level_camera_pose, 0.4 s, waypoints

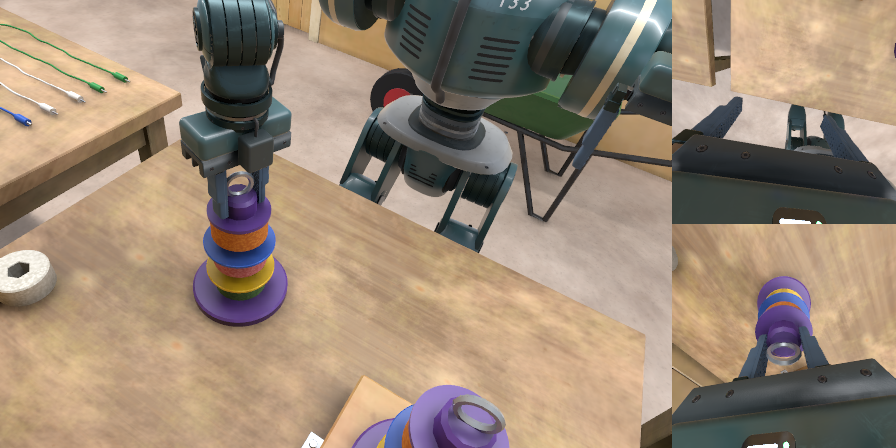R -67 381 402, 0 100 0, 76 0 66, 42. L 372 264 375, 0 100 0, -86 0 50, 110. Base. Camera 567, 10 71 70, 99 -14 0
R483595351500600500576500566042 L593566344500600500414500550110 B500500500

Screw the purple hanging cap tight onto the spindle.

R483595350500600499525501597053 B499500500
